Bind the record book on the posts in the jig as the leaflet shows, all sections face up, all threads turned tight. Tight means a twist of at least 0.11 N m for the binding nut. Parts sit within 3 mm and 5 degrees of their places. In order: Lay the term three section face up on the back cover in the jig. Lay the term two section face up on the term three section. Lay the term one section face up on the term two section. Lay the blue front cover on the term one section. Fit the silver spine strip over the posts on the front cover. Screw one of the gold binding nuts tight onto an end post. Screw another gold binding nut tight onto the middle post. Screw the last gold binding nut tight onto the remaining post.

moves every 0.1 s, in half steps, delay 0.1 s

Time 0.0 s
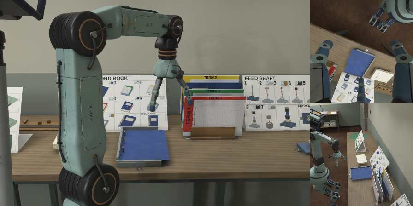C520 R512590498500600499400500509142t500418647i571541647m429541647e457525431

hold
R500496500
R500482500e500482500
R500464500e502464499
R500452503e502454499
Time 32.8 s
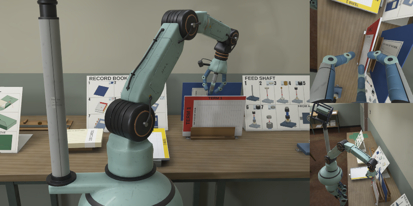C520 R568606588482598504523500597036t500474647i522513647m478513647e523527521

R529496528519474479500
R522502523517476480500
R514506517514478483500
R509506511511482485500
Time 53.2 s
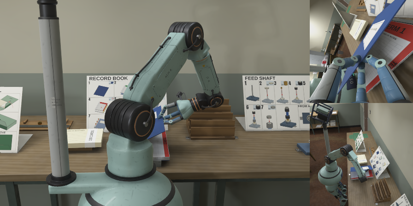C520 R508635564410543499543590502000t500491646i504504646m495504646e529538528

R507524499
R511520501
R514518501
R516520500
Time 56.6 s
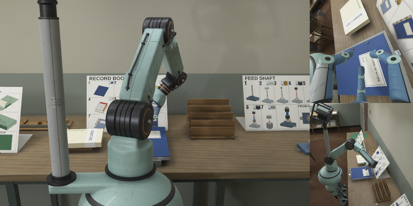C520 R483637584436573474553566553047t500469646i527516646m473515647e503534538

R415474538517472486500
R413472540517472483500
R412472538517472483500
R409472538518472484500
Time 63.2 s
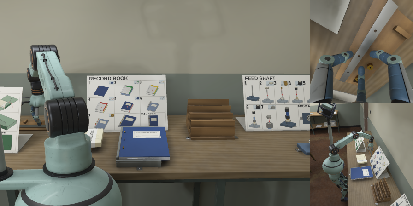C520 R352663619500600499497501600047t500469646i527516646m473515647e392563551

R498520501
R500518500
hold
hold
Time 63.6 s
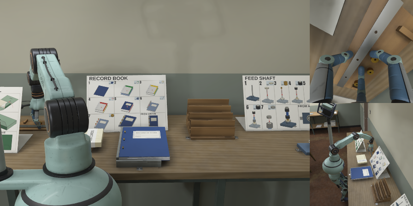C520 R352667620500600500498500600046t500469646i527516646m473515646e391567552

R500502500
hold
Rt500504500i496498500m504498500
hold
Rt500504500i496498500
Rt500504500i496498500m504498500
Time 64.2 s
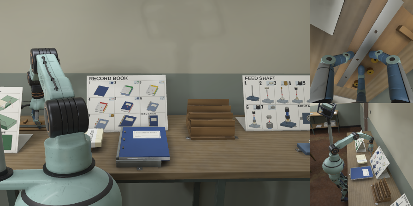C520 R352667620500600500497500600040t500472646i525514646m476514646e391567552

Rt500504500i496498500m504498500
Rt500504500i496498500m504498500
Rt500499500i496497500m504498500
Ri496497500m504498500
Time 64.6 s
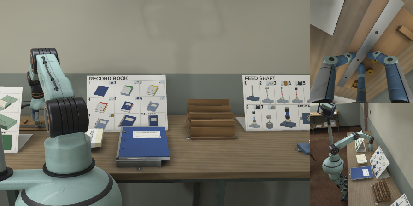C520 R352667620500600500497500600032t500476647i521512646m479512646e391567552

Ri496497500m504498500
Ri496497500m504498500
Ri496497500m504497500
Ri495497500m504497500
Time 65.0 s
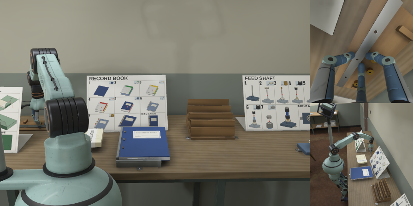C520 R352667620500600500497500600028t500474647i517510647m483510647e391567552

Ri495497500m504497500
R500502500500502500500i495497500m504497500
Ri495497500m505497500
R502504499500500500500i495497500m505497500
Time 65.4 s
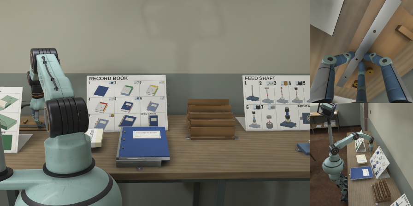C520 R352667620500600500498500600022t500473647i513508647m487508647e391566552

Ri494496499m505497499
Ri494496499m505496499
R499504498i494496499m505496499
Rt500501500i495496499m505496500
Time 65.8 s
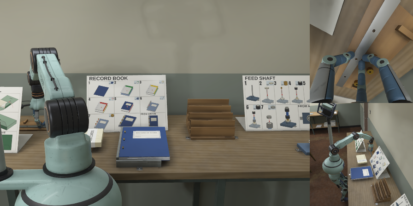C520 R352667620500600500498500600016t500472647i508506647m492506647e391566552

Rt500502499i497497498m502498498
Rt500506498i494495495m506496495
Rt500507498i492495495m507495495
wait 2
R500500500t500506498i492495495m507495496
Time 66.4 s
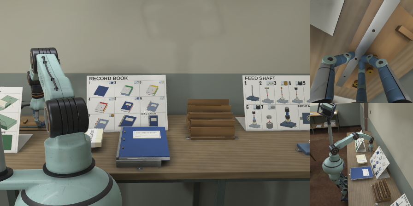C520 R352666620500600500498500600012t500474646i506504647m493505646e391566552

R500496500t500506498i492494494m508494495
R500488500t500505498i491494494m509494494
R500478500t500506497i490494493m510494493
R502466499
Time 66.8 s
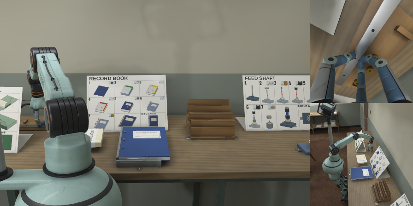C520 R352665620500600500498500600009t500475646i505503646m494503646e391566552

R506458498500504500500m510495494
R521456490500516503500
R544460481500526503500
R569464467498532501500
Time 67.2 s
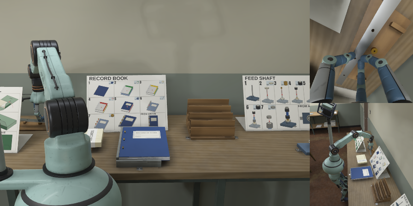C520 R355656618499600500506500600009t500475646i505503646m494503646e393558550

R589468459496534501500
R596472455496532501500
R597476454496532498500
R596480450496530498500
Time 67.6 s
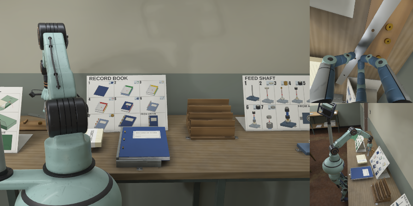C520 R374650610497600499530502595009t500475646i505503646m494503646e404541545

R598484448496530498500
R598484448497532500500
R598484448497532500500
R598486448499532498500
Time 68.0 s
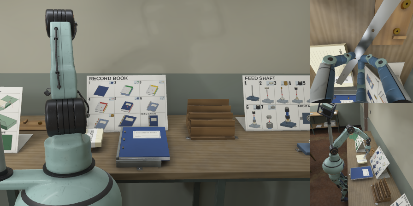C520 R395646599497600498551503586009t500475646i505503646m494503646e415529538

R596488450499532498500
R596488450499534498500
R596490450499534498500
R598492448500534497500
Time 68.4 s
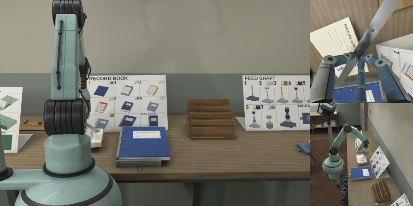C520 R416644588497600499571503571009t500475646i505503646m494503646e425520529

R599494450500532497500
R600498454499532498500
R602500456499532498500
R603502457500534497500
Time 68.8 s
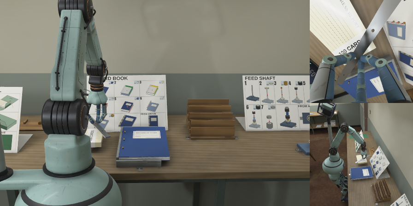C520 R438643578497600500586503551009t500475646i505503646m494503646e434514522

R603506460500534497500
R604510465499534496500
R602514466499534496500
R592520472499534496500
